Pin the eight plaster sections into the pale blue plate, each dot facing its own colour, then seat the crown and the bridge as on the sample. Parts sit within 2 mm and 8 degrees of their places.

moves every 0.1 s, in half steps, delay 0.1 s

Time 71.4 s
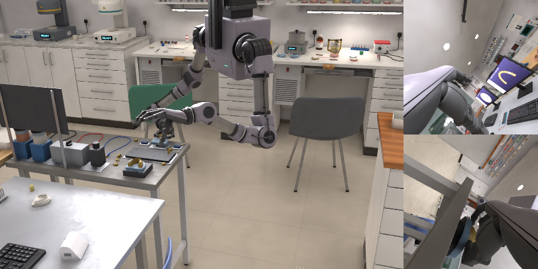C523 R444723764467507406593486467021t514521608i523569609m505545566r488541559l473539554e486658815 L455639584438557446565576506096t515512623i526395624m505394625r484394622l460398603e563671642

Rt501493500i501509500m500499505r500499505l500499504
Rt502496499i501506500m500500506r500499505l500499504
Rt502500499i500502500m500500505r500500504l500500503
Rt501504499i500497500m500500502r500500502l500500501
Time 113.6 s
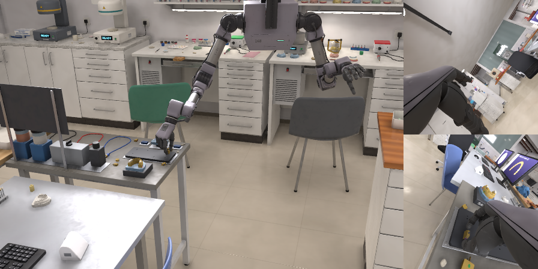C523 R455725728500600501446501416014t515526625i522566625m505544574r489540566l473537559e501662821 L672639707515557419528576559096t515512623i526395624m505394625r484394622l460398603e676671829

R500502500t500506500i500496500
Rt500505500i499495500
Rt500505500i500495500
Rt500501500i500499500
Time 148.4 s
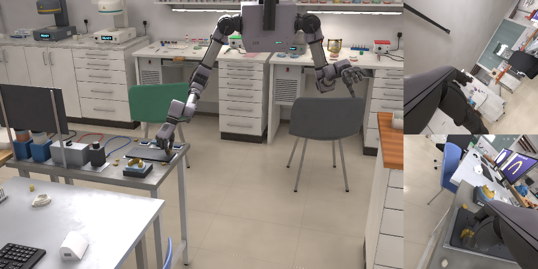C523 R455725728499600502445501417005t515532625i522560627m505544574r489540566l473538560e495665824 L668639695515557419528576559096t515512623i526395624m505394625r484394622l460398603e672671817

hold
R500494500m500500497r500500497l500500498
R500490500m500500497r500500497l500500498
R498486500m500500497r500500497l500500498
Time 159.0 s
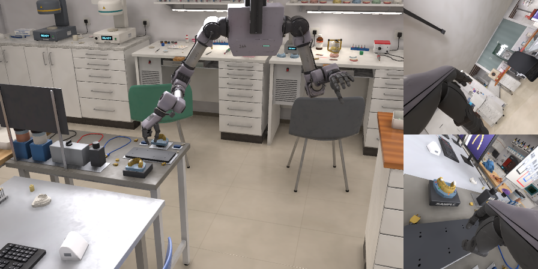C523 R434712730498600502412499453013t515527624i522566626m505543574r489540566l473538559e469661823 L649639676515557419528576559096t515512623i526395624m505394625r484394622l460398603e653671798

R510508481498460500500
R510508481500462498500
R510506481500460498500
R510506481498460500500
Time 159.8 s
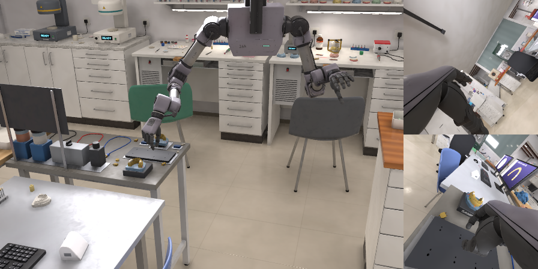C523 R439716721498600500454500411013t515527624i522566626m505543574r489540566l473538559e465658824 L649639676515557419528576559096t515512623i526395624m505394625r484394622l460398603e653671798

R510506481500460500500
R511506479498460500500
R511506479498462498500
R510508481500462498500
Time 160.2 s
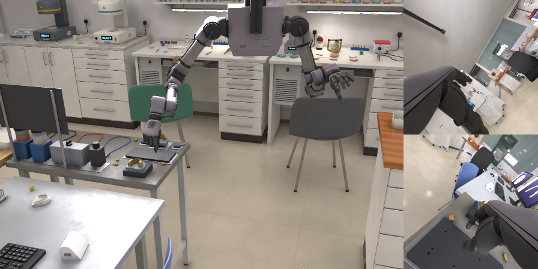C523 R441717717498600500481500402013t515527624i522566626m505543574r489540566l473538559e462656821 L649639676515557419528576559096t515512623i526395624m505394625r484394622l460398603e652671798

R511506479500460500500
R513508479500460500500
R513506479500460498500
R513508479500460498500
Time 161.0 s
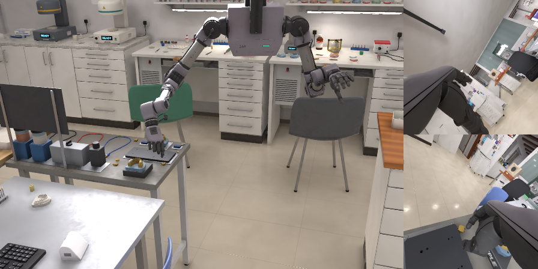C523 R447720709499600499537500407013t515527624i522566626m505543574r489540566l473538559e461656807 L649639676515557419528576559096t515512623i526395624m505394625r484394622l460398603e652671798

R513510475500462498500
R513512477500464498500
R510514481500470500500
R507516489500480500500
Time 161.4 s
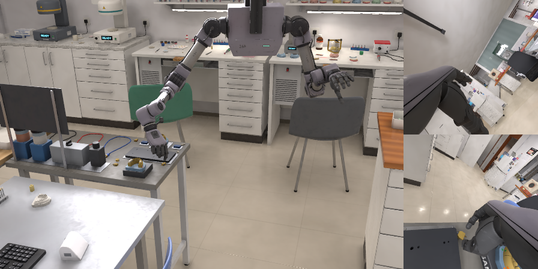C523 R449723704501600499560499420013t515527624i522566626m505543574r489540566l473538559e464656795 L649639676515557419528576559096t515512623i526395624m505394625r484394622l460398603e652671798

R505512495500490500500
hold
hold
hold
hold
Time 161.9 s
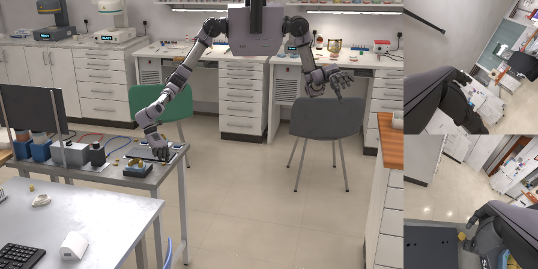C523 R450725703501600499565499424013t515527624i522566626m505543574r489540566l473538559e466656790 L649639676515557419528576559096t515512623i526395624m505394625r484394622l460398603e652671798

hold
R502500500
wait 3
R500510500
R502522502
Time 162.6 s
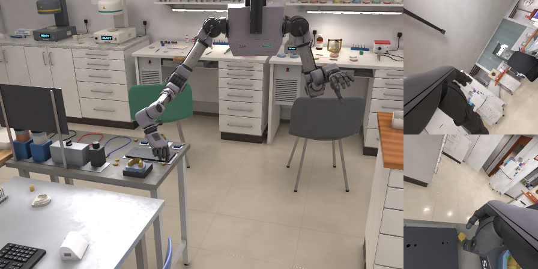C523 R450725703500600499565499424013t515527624i522566626m505543574r489540566l473538559e466656790 L649639676515557419528576559096t515512623i526395624m505394625r484394622l460398603e653671798

R502522502
R500516500
R498512500
R500512500
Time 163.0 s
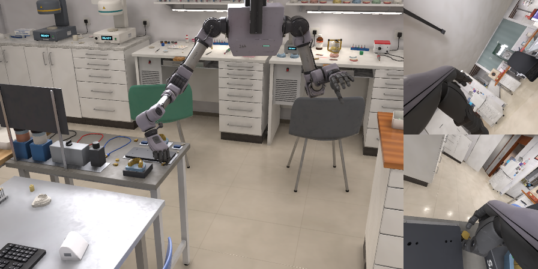C523 R451729703501600499565499424013t515527624i522566626m505543574r489540566l473538559e467657789 L649639676515557419528576559096t515512623i526395624m505394625r484394622l460398603e653671798

R500508500
R500504500t500499500
hold
Rt499499500
hold
Ri500501500
Rt499501500i500498500
Rt499504500i499494500
hold
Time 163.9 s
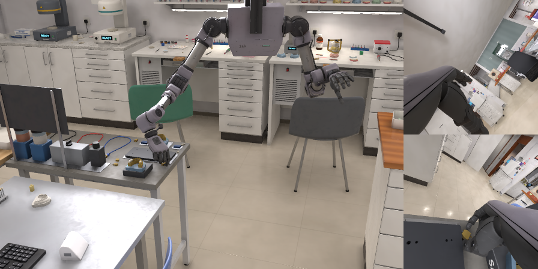C523 R450730703500600499565499424013t515527624i522566626m505543574r489540566l473538559e468657788 L649639676515557419528576559096t515512623i526395624m505394625r484394622l460398603e653671798

Rt500505500i499493499
R500502502502500500500t500504500i499493499
Rt500502500i500498500
Rt501503499i500495498
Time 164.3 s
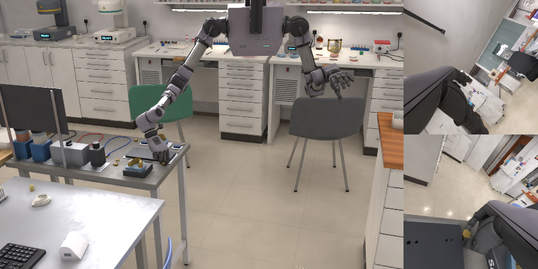C523 R450730703500600499565499424005t515531624i522560626m505543574r489540566l473538559e468657787 L649639676515557419528576559096t515512623i526395624m505394625r484394622l460398603e653671798

Rt501507498i499493497m500500497r500500497l500500498
hold
R500496502t501507498i499493498m500500497r500500497l500500497
R500490502m500500497r500500497
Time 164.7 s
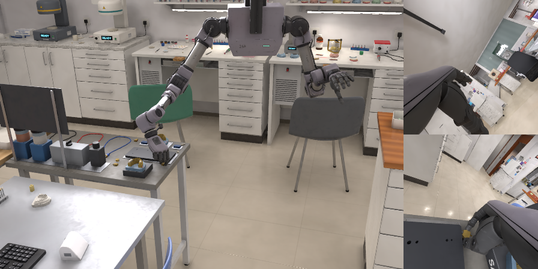C523 R450730703500600500565500424005t514531624i521559625m505543571r489540563l473538558e468657787 L649639676515557419528576559096t515512623i526395624m505394625r484394622l460398603e653671798

R500484500
R500482500m500500497r500500497l500500498
R500488500
Rt502507499m500500497r500501498l500501498
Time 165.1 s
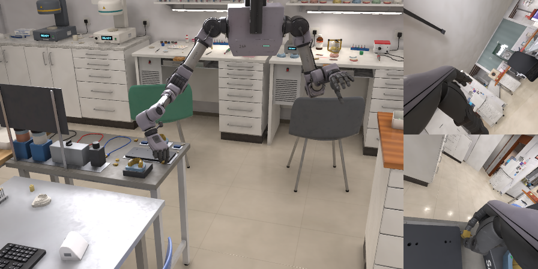C523 R451727703500600500565500424004t514532624i521559626m505543568r489540560l473538555e467657789 L649639676515557419528576559096t515512623i526395624m505394625r484394622l460398603e653671798

hold
hold
R502492512500506500500t503507498m500501499r500501499l500501499
R505486525500514500500
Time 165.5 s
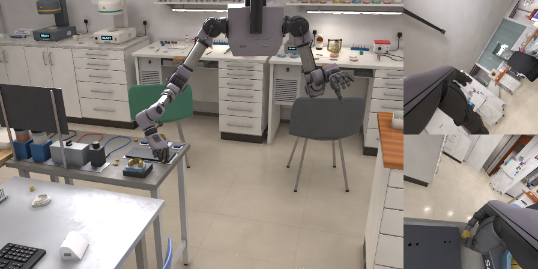C523 R451727703500600500565500424004t514532624i521559626m505543565r488541558l473539553e467656789 L649639676515557419528576559096t515512623i526395624m505394625r484394622l460398603e653671798

R509488543500524500500
R514494552500532500500
R517498559500538500500
R517498557500538500500
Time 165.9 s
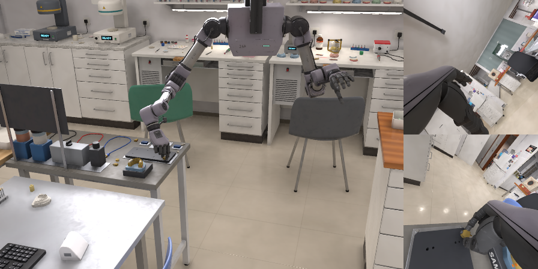C523 R452724711500600500552500415005t515532624i521559626m505544565r488542557l472539553e463657804 L649639676515557419528576559096t515512623i526395624m505394625r484394622l460398603e653670798

R515498554500538500500
R516498552500538500500
R514500550500538500500
R514500550500540500500
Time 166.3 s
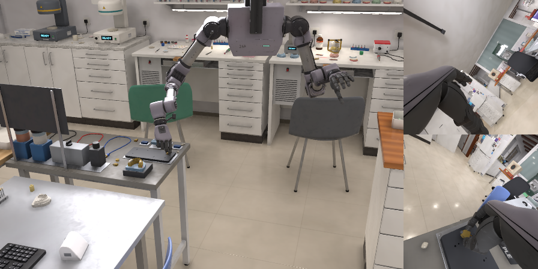C523 R455724722500600500527500404005t515532624i521559626m505544565r488542557l472539553e462656822 L649639676515557419528576559096t515512623i526395624m505394625r484394622l460398603e653670798

R514500552500540500500
R516500552502538500500
R516498552502540500500
R516498552500540500500
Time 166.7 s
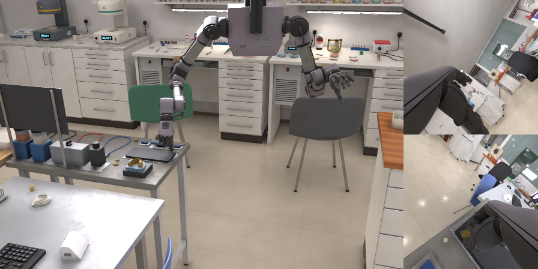C523 R458724731500600500503500400005t515532624i521559626m505544565r488542557l472539553e466656835 L649639676515557419528576559096t515512623i526395624m505394625r484394622l460398603e653670798

R515498554500540502500
R515500556500538502500
R516502552500534500500
R512504546500528500500
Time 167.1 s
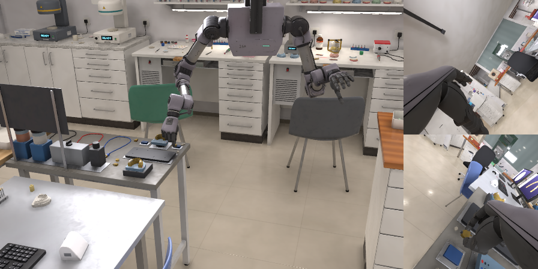C523 R462723744499600501472501404005t515532624i521559626m505544565r488542557l472539553e473655846 L649639676515557419528576559096t515512623i526395624m505394625r484394622l460398603e653671798

R510506533500522500500
R507512523502514500500
R503514510
R501514504
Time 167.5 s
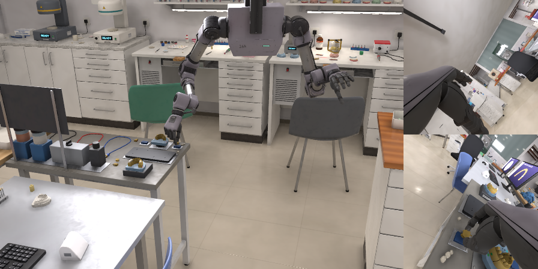C523 R464724751500600501457501410005t515532624i521559626m505544565r488542557l472539553e479656852 L649639676515557419528576559096t515512623i526395624m505394625r484394622l460398603e653671798

R500510500
Rt501505498i500494498
Rt500502500i500498500
Rt500499500i500501500
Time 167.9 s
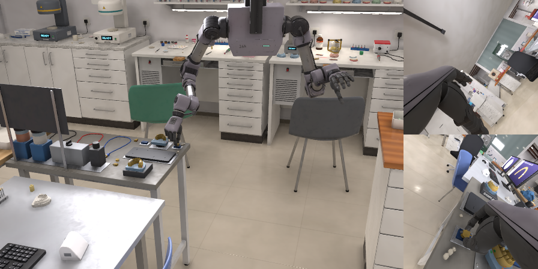C523 R464726752499600502456501410005t515532624i521559626m505544565r488542557l472539553e480657852 L649639676515557419528576559096t515512623i526395624m505394625r484394622l460398603e653671798

hold
Ri500501500
Rt500499500i500501500
Rt500497500i500503500
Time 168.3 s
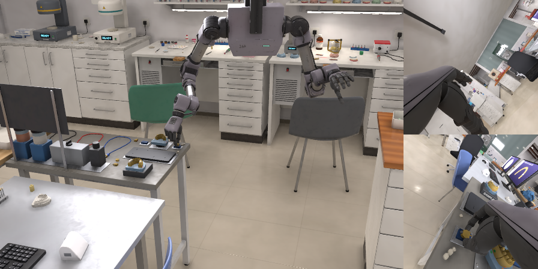C523 R464726752500600502456501410007t514530624i522560626m505544565r488542557l472539553e480657852 L649639676515557419528576559096t515512623i526395624m505394625r484394622l460398603e653671798

Rt501495500i501506500m500499503r500499502l500499502
Rt501497500m500499506r500499505l500499504
Rm500500506r500499505l500499505
Rm500500505r500499505l500499504
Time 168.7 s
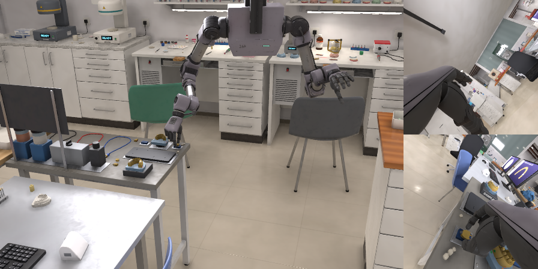C523 R464726752500600502456501410014t515526624i522566626m505543568r488541560l473539555e480657852 L649639676515557419528576559096t515512623i526395624m505394625r484394622l460398603e653671798

Rm500500504r500499504l500499503
hold
hold
R502500500501502508500
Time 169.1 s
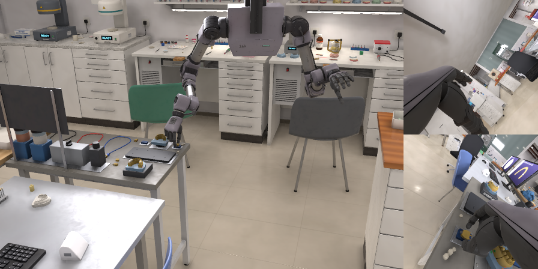C523 R464726752500600502456501410014t515526624i522567626m505543574r489540565l473537559e480657852 L649639676515557419528576559096t515512623i526395624m505394625r484394622l460398603e653671798

R504500500504504517500
R506502499505504525500
R506502499506504531500
R508502499508504535500
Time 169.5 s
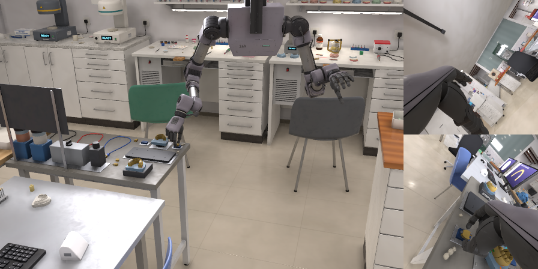C523 R464726752490599504455499411014t515526624i522567626m505543574r489540566l473537559e487660851 L649639676515557419528576559096t515512623i526395624m505394625r484394622l460398603e652671798

R510502497508506535500
R508502497507506537500
R506502499508506535500
R506504499510506535500
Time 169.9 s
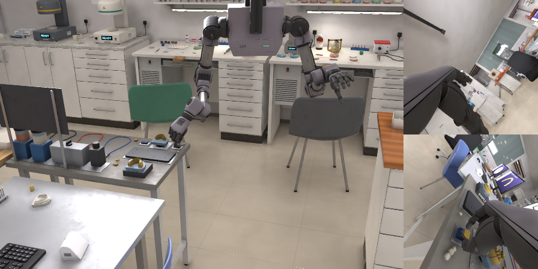C523 R465726752466593510452492412014t515526624i522567626m505543574r489540566l473537559e503666847 L649639676515557419528576559096t515512623i526395624m505394625r484394622l460398603e652671798

R506504499510506535500
R508504497508504535500
R508504499507504537500
R506506499507506537500
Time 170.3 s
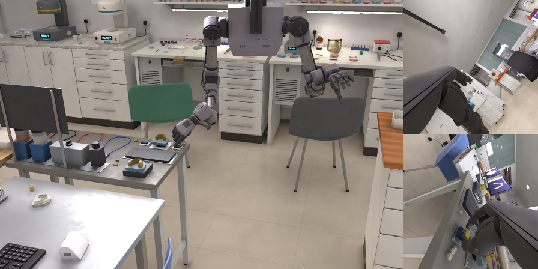C523 R465727752447583516452486414014t515526624i522567626m505543574r489540566l473537559e513669842 L649639676515557419528576559096t515512623i526395624m505394625r484394622l460398603e652671798

R506506497508506535500
R504506497508504533500
R504506499508504531500
R504504500505504527500
